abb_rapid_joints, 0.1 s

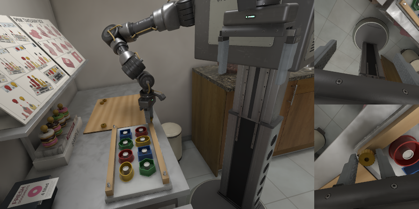R joints 73 54 -122 131 -58 -36 -146, 283 -335 67, 0 0 -100, 82 58 0, 36. L joints 139 17 -115 143 -48 22 -146, 321 138 396, 0 0 -100, 0 -100 0, 110. Torso joints 894. Base. Camera 681 302 506, -52 -73 -44, -79 61 -8
T_ROB_R: MoveAbsJ [73.3,54.3,-122.0,130.9,-58.3,-36.2,-146.2], vmax, fine, tool0;
T_ROB_R: g_MoveTo 35.9;
T_ROB_L: MoveAbsJ [139.1,17.0,-115.1,143.5,-47.6,21.6,-145.9], vmax, fine, tool0;
T_ROB_L: g_MoveTo 110.0;
Set_torso [894.4];
Set_base [0.0,0.0,0.0];

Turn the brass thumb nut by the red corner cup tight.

T_ROB_R: MoveAbsJ [73.2,54.3,-122.0,130.8,-58.3,-36.2,-146.4], vmax, fine, tool0;
T_ROB_R: g_MoveTo 22.9;
